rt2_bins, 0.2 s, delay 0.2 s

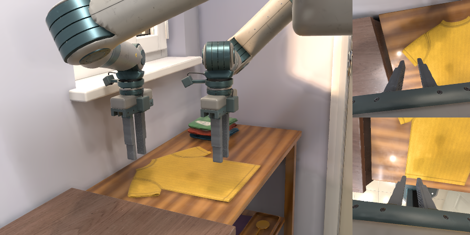R 295 125 903, 0 0 -100, 0 -100 0, 29. L 515 193 904, 0 0 -100, 0 -100 0, 35. Base. Camera -99 1024 1285, 48 -83 -27, -87 -49 -5

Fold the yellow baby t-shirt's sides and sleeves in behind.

0 128 128 113 128 128 128 197 128 128 113 128 128 128 185 128 128 128
